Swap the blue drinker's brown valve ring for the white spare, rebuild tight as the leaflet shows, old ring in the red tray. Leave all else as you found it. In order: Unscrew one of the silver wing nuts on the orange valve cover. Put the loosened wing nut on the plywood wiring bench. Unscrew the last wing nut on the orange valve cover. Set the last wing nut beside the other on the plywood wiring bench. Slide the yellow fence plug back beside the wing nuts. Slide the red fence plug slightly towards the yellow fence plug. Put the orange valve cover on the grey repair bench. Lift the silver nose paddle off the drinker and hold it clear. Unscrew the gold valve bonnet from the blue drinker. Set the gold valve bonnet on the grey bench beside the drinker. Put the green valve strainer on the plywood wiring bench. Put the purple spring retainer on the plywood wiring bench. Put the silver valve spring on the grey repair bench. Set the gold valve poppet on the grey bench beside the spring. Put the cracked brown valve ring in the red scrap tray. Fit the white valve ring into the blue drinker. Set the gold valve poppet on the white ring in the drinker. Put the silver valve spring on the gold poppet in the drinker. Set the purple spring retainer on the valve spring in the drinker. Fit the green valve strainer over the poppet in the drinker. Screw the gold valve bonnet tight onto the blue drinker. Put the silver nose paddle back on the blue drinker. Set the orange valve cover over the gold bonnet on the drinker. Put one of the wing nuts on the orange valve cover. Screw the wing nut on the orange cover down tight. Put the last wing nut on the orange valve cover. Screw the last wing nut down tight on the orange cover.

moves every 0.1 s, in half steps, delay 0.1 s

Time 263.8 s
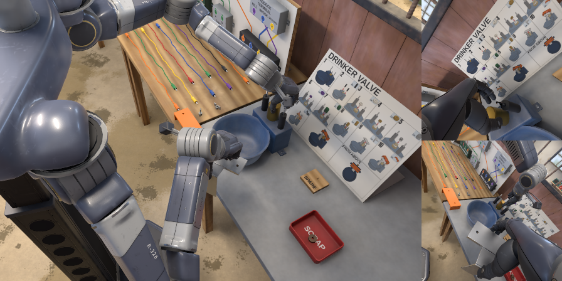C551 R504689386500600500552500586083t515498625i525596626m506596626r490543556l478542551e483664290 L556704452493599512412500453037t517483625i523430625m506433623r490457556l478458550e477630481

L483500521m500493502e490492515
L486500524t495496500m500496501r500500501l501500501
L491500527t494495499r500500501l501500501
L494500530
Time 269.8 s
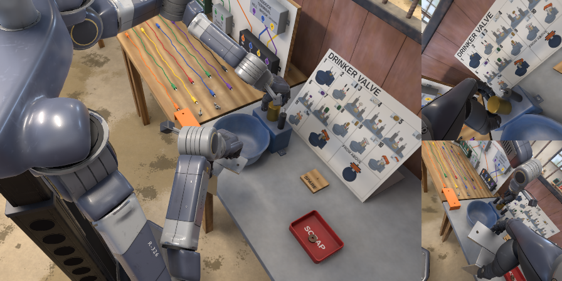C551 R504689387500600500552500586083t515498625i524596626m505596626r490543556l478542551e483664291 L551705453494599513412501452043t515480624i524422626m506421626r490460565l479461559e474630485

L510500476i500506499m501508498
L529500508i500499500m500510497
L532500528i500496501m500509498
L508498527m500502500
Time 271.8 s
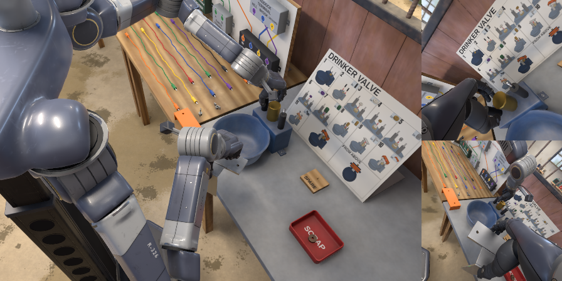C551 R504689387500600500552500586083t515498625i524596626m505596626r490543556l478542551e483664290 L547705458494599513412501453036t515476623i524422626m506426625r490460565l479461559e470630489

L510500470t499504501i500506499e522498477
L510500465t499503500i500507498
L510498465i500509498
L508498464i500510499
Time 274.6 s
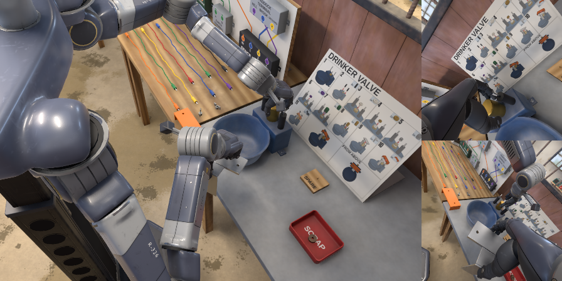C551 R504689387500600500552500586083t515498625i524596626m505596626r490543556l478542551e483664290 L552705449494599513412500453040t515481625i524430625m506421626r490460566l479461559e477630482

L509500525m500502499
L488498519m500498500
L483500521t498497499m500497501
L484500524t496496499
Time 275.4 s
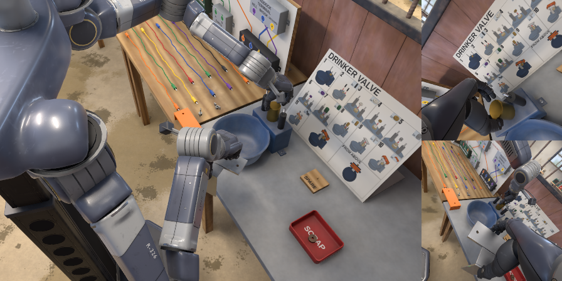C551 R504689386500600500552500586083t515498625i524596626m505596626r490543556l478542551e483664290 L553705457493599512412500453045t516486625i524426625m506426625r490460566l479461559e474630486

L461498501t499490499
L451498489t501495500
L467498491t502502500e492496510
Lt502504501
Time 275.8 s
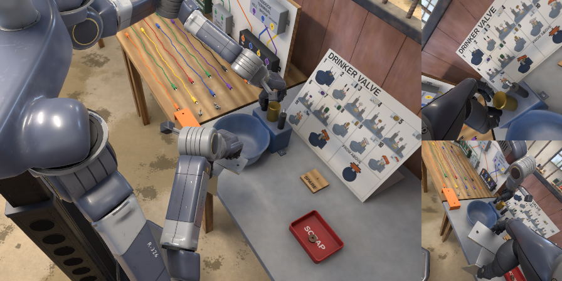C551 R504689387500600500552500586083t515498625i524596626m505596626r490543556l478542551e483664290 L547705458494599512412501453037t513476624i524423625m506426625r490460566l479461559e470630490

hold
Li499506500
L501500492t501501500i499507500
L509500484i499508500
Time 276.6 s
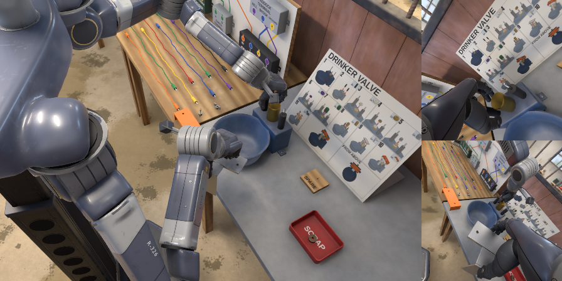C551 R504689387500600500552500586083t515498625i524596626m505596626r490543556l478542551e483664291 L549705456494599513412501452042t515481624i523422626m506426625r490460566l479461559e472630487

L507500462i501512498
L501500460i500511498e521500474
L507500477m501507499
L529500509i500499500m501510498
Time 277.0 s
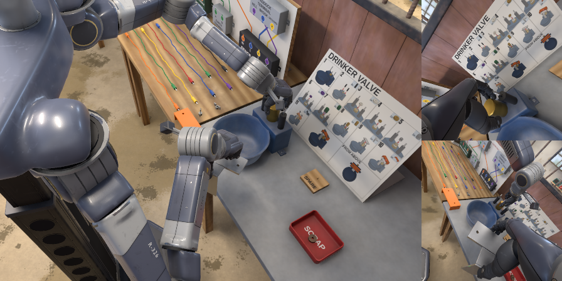C551 R504689387500600500552500586083t515498625i524596626m505596626r490543556l478542551e483664290 L552705449494599513412501452041t515481624i524431624m506418627r490460566l479461559e476631482

L534500529i500494501m500509498
Rt502539498m501481498 L511498526i500493501m500502499
L488498519m500498501
L483500521t498497500m500497501
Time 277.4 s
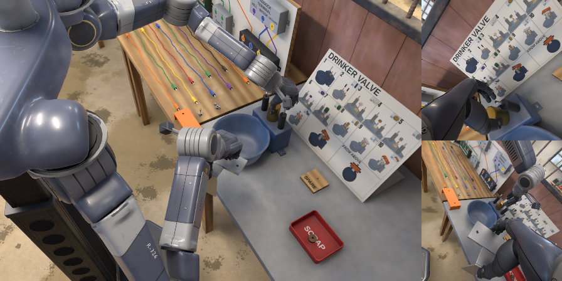C551 R504689386500600500552500586083t515498625i524596626m506596626r490543556l478542551e483664290 L556705452493599512412500453040t517484625i524428625m507428624r490460566l479461559e477631481

L484500524t496496499
L487500527t494495499e490494513
L493500529t493494499
L499498530t494492499
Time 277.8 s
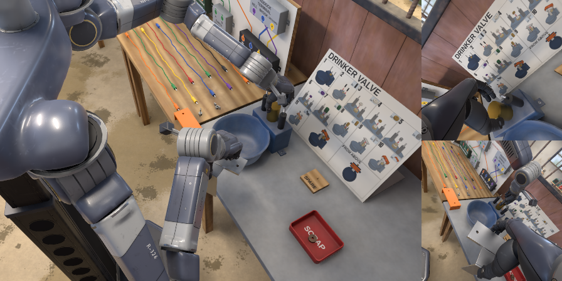C551 R504689386500600500552500586083t515498625i524596626m506596626r490543556l478542551e483664290 L553706455493599512412500453045t517486625i524426625m507426625r490460566l479461559e474631485

L487498523t495490499
L461498501t499490499
L455498484t502496500
L480498479t503502501e507498494
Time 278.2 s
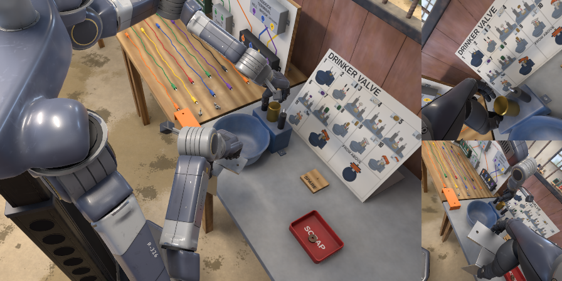C551 R504689387500600500552500586083t515498625i524596626m506596626r490543556l478542551e483664290 L549706459494599512412500453037t512478624i524426625m507426625r490460566l479461559e471631489

L505498476t503504501
L511498468i500505500
L511500463i500506500
L511500461i501508500
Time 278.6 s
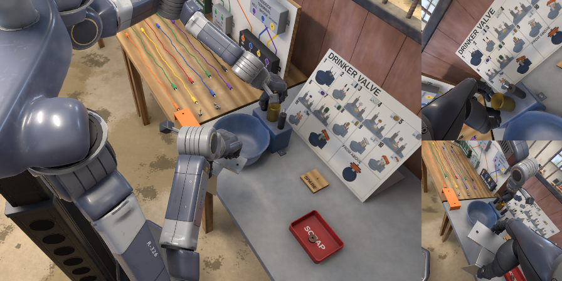C551 R504689387500600500552500586083t515498625i524596626m506596626r490543556l478542551e483664291 L549705456494599513413501452042t515480625i523420626m507426625r490460566l479461559e472630487

L509500463i500510499
L503498460i500509499m500504499
L510498476i500506499m500507498
L529500508i500501500m500510498e513498484
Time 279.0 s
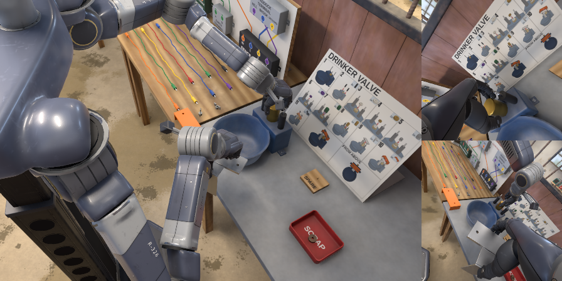C551 R504689387500600500552500586083t515498625i524596626m506596626r490543556l478542551e483664290 L552705450494599513412501452042t515480625i524428625m506418627r490460566l479461559e476631483

Rt503539498 L532500528i500497500m500509498e508498490
L509498525m500502500e499498504
L488498519i500497500m500499500
L483500521m500497501
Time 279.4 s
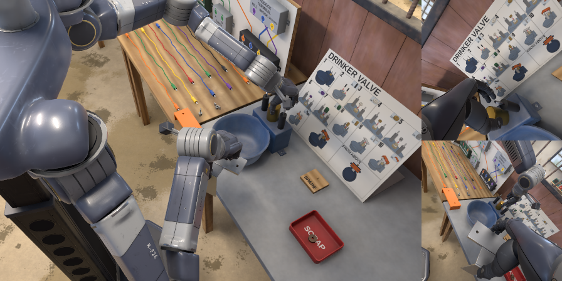C551 R504689386500600500552500586083t516498625i524596626m506596626r490543556l478542551e483664290 L556705452493599512412500453040t517483625i524427625m506429624r490460566l479461559e477631481

L484498519t497496499
L483498510t495495499
L484502502495496496500t495494499
L488512502480488490500t497494499
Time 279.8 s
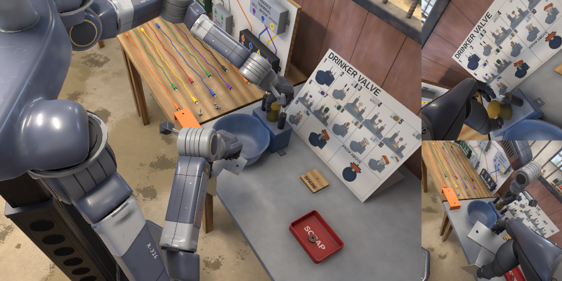C551 R504689386500600500552500586083t516498625i524596626m506596625r490543556l478542551e483664290 L553706454494599512412500453042t516483625i524426625m506426625r490460566l479461559e474631484

L495514502477488487500
L497508503488494493500
L497500501496498499500t500498500
Lt501498500l500500501
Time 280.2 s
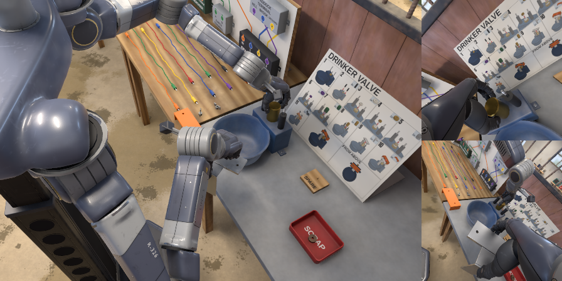C551 R504689387500600500552500586083t516498625i524596626m506596625r490543556l478542551e483664291 L552708454500600500415500447039t513480624i524426625m506426625r490460566l479461559e470635488

hold
Lt502500500i500504500m500505500
Lt502501500
Li500504500m500505500
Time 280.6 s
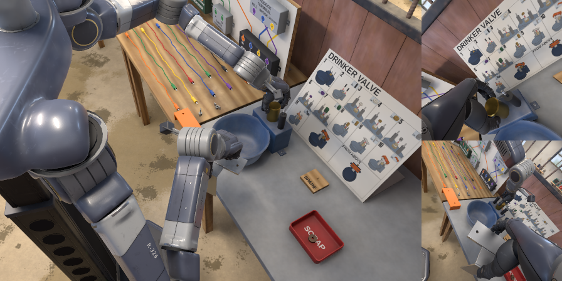C551 R504689387500600500552500586083t516498625i524596626m506596625r490543556l478542551e483664291 L552708454500600500415500447038t513480624i524427625m506427625r490460566l479461560e470635488

Lt502493499i499502500m500502499r500500499
L496500499t503475494i499510498m500509496r500500497l500499498
Lt504460486i498517495m499517493l500500497
L496500499500506500500t505456482i498521493m499520491r500500497l501500497
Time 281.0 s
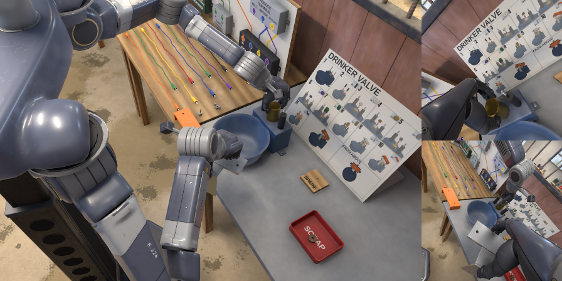C551 R504689387500600500552500586083t516498625i524596626m506596625r490543556l478542551e483664291 L552708454500600500415500447035t514479624i524429625m506430625r490460566l479461559e470635488

L498500499501518498500t505457482i497522493m499521492r500500497l500500498e492492510
L498500499499528497500t504463486i497520494m500518493r500500497l501499498
L498500499498532499500t503465487i497519495m500517494r500500497l500500498
L498500499500532500500t503461485i498521494m500518493r500500497l500499498
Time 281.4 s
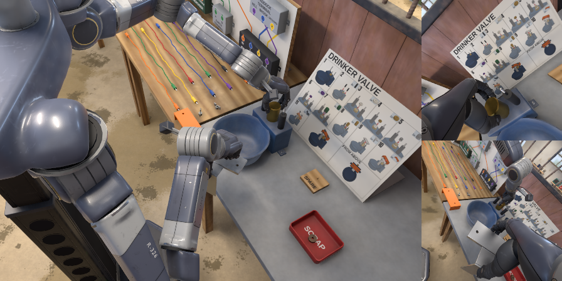C551 R504689387500600500552500586083t516498625i524596626m506596625r490543556l478542551e483664290 L552708454500600500410500457032t515477624i524429625m505431625r490460562l479460556e468634490

L499500497500532500500t502457482i498523493m500520492l500500498
L499500497500534500500r500499497l500499498e491488511
L499500497500534500500t500458482l500499498
L499500497500532500500l500499498
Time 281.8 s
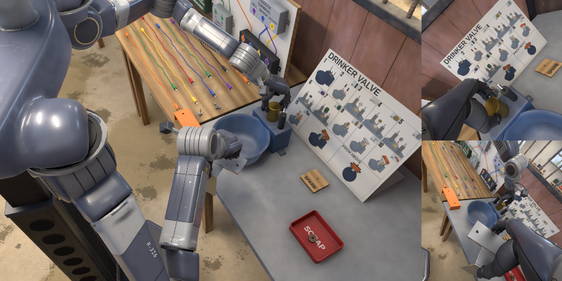C551 R504689387500600500552500586083t516498625i524596626m506596625r490543556l478542551e483664290 L552708454500600500402500480032t518477624i524429625m504431625r490460559l479460553e465632494

L499500497500534500500t498458482r500499498
L497500497500534500500
L497500497500534500500e499488504
L497500497500528500500t496458482r499498499
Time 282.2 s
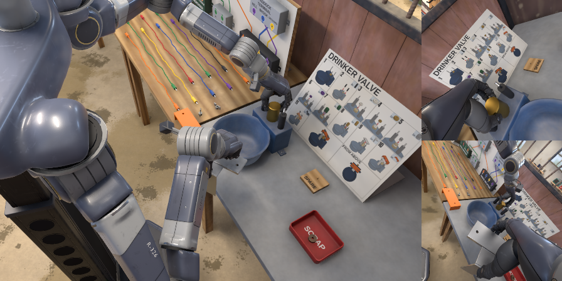C551 R504689387500600500552500586083t516498625i524596626m506596625r490543556l478542551e483664291 L552708455500600500400500504032t519477624i524428625m504431625r490458556l478459551e463630496

L498500495
Lt493458481i498524492l500499500
hold
Lt491458481
Lt496476493i498513497m502511496
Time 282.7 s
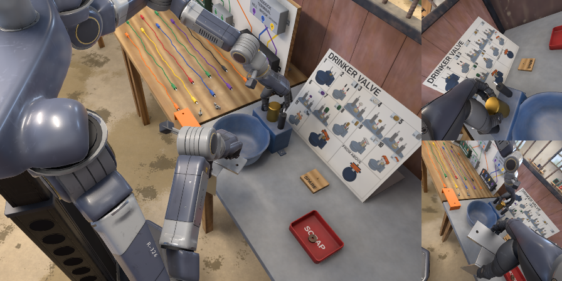C551 R504689387500600500552500586083t516498625i524596626m506596625r490543556l478542551e483664290 L552708455500600500401500514031t521476624i525429625m503432625r490457556l478458551e463628496

Lt499498500i499501500m500501500
L498498495t500501500i499498500m500499500
L498498495498504499500t500502500i500497500m500497500
L498492495t499503500i500496500m500496500
L497478497t498507500i500493500m500493500r500501502l500501502
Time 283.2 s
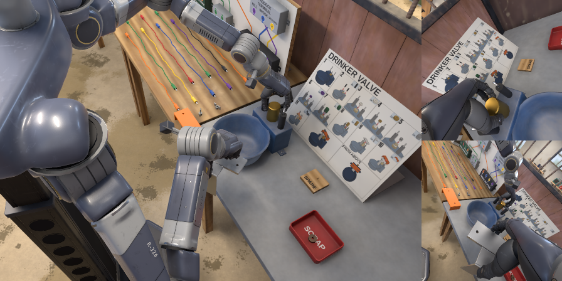C551 R504689387500600500552500586083t516498625i524596626m506596625r490543556l478542551e483664290 L552708454500600500401500516036t521479625i524427625m503430625r490457556l478458551e463628496

L496458500t496516500i500486500m501484500r500502504l500501503
L497440501t496516500i500486500m502483500r501504505l501502505e494462509
L481440503500496500500t496511500i500491500m503488500r500502506l501501503e488456513
L449450510500488500500t498504500r500500504l501502504
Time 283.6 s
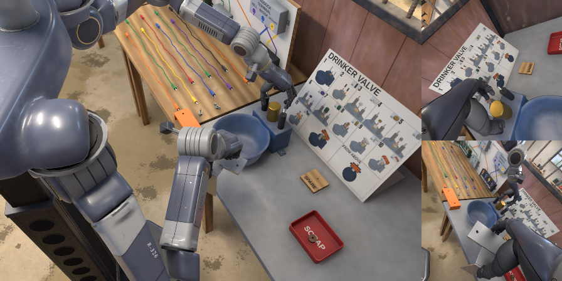C551 R504689387500600500552500586083t516498625i524596626m506596625r490543556l478542551e483664290 L552700454500600500401500516063t518493625i524413626m504415625r490459559l478459554e462624497

L419468513500480500500t498500500r500499503
L403486515500474500500r500500502l501501503
L398498517500474500500r500500502l500500502e433500531
L396504516500474500500r500500502e430504528
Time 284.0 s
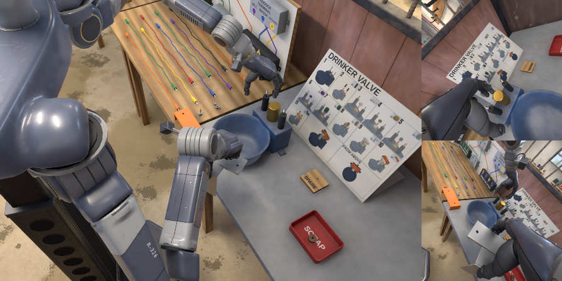C551 R504689387500600500552500586083t516498625i524596626m506596625r490543556l478542551e483664290 L537692456501600500400501503071t515496625i524410626m506410625r490460564l479461558e450618504

R506498511500502500500t501539498i499480501m499481499 L396504516501474503500l500500501e433508522
R523498533500508500500 L396504516501474503500e430510519
R538498556501514498500 L398506517499474502500e425516515
R548498573501518498500 L398506517499472502500e422520512
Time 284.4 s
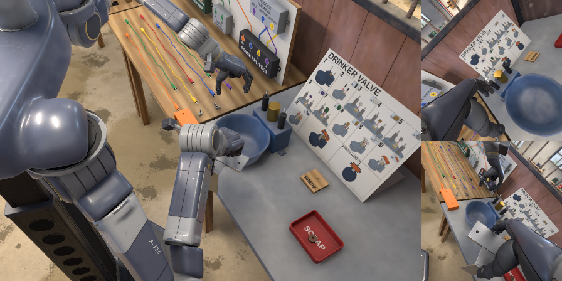C551 R506689390500600500554500584083t516498625i524596626m506596626r490543556l478542551e486664294 L514693460501600500402501483071t515496625i524410626m506410625r490460566l478461560e434620510

R553498582501520498500 L398514517501472503500e424524506
R555496583501520498500 L401526516502470501500e427534499
R554496580501518496500 L410544514500472500500e429542493
R554498580501520496500 L427564509500480500500e437546490
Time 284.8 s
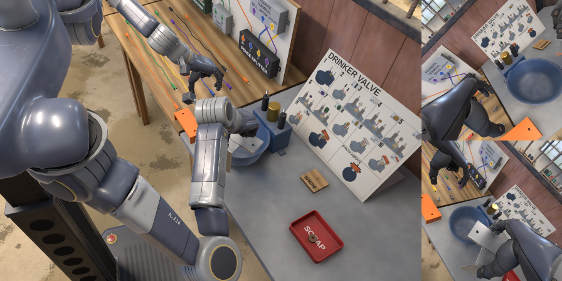C551 R518689408500600500565500576083t516498625i524596626m506596626r490543556l478542551e499663313 L492696464500600500408501461071t515496625i524410626m506410625r490460566l479461560e416626511

R557498579501520496500 L446580506
R558496580501520496500e530468586 L466592504501498503500
R556496581501520496500e526466586 L482592501
R558496580501520496500e518466589 L492582499500500500500
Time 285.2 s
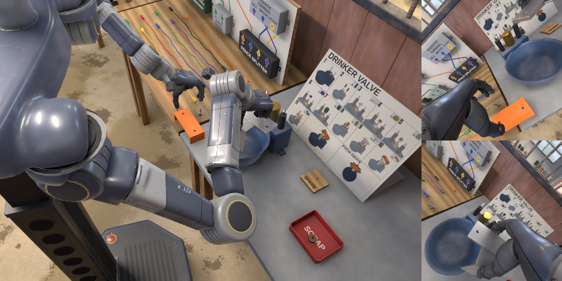C551 R530689426502600500576499565083t516498625i524596626m506596626r490543556l478542551e507658332 L480713466500600500412500453071t515496625i524410626m506410625r490460566l479461560e405637507

R557498579501520496500e510464588 L496560499
R553496573501518496500 L497528497
R540494557501514498500
R520496525
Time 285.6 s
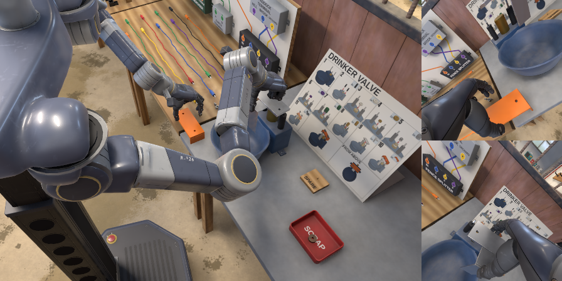C551 R542689444503600499584498554083t516498625i524596626m506596626r490543556l478542551e509650352 L479727466500600500412500453070t515496625i524410626m506410625r490460566l479461560e404644505

hold
hold
R500496494503500499500
hold
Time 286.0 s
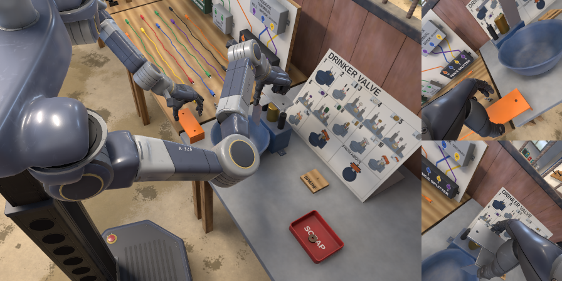C551 R545689448503600499586498551083t516498625i524596626m506596626r490543556l478542551e509648356 L479726466500600500412500453070t515496625i524410626m506410625r490460566l479461560e404645505

hold
R509506515501504498500
R520514530501508498500
R516518524
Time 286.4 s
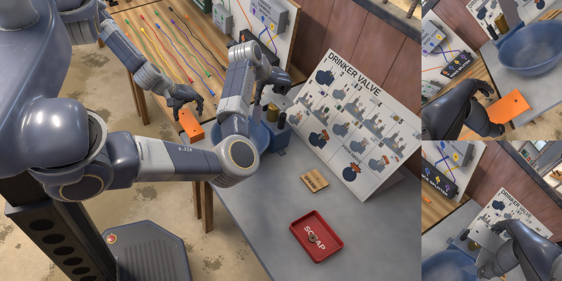C551 R546689449503600500587497550083t516498625i524596626m506596626r490543556l478542551e508648357 L479726466500600500412500453070t515496625i524410626m506410625r490460566l479461560e404644505

R505520509500502500500t500539498
R499520497
R500512496
R501506496
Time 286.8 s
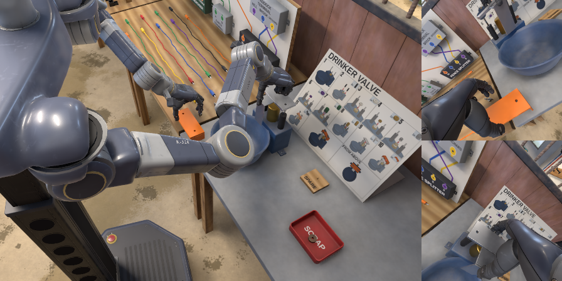C551 R548694453503600500588497548083t515498625i524596626m506596626r490543556l478542551e507648362 L479726466500600500412500453070t515496625i524410626m506410625r490460566l479461560e404644505

R500504500
hold
R496498500
R493498497
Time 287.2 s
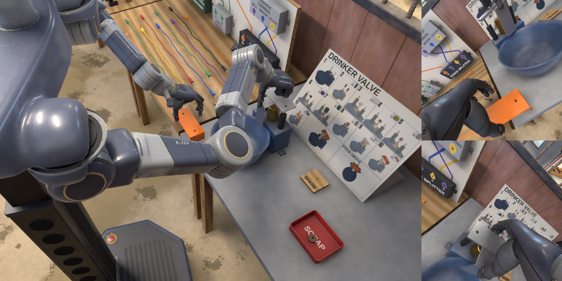C551 R549696453503600500588497548083t515498625i524596626m506596626r490543556l478542551e506648362 L479726466500600500412500453070t515496625i524410626m506410625r490460566l479461560e404644505

R491498494
R495498491
hold
R502500494
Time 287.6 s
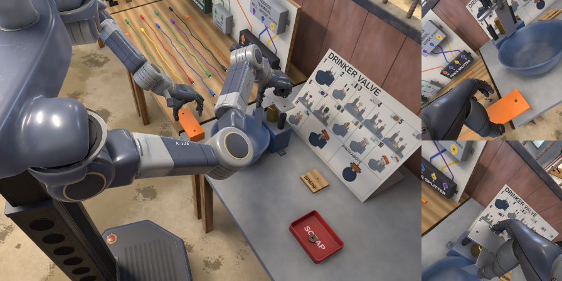C551 R548696453504600500588497548083t514498625i524596626m506596626r490543556l478542551e506649362 L479726466500600500412500453070t515496625i524410626m506410625r490460566l479461560e404644505

R504500495t503539498m499481498
R503500497
R503498499
R500498500
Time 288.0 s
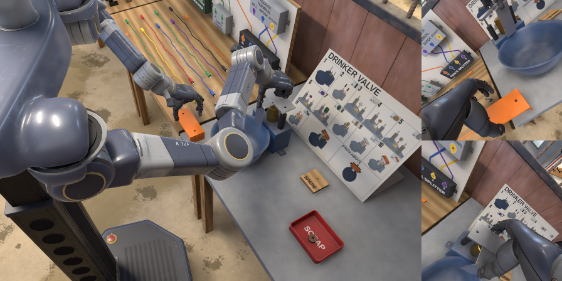C551 R549696452503600500588497548083t516498625i524596626m506596626r490543556l478542551e506649362 L479726466500600500412500453070t515496625i524410626m506410625r490460566l479461560e404644505

R497498501
R494498500
hold
R493498495
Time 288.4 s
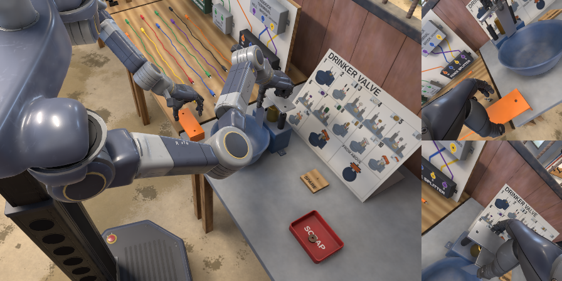C551 R549696453503600500588497548083t516498625i524596626m505596626r490543556l478542551e506649362 L479726466500600500412500453070t515496625i524410626m506410625r490460566l479461560e404644505

hold
R498498495
R500498496
hold
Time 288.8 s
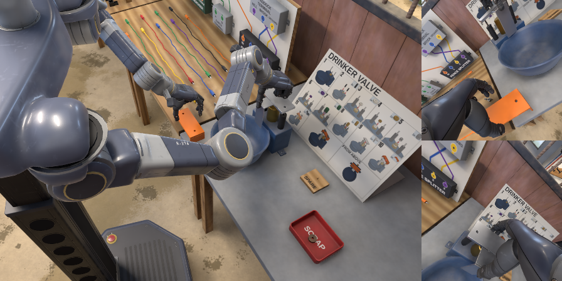C551 R548697453504600500588497548083t516498625i524596626m505596626r490543556l478542551e506649362 L479726466500600500412500453070t515496625i524410626m506410625r490460566l479461560e404644505

hold
hold
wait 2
L500498496
hold
